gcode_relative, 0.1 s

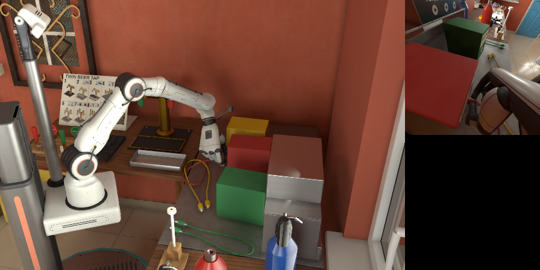R 706 103 42, 44 -2 -90, -49 -84 -23, 2, tips 23 51 154, 25 83 157, 9 64 89, -15 61 80, -32 59 72. Base. Camera 178 -1450 1072, 23 85 -48, 96 -27 -2

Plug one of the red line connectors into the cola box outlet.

G91 G1 X-3.3 Y2.3 Z0.0 A-0.1 B-0.2 C-0.2 S0.0
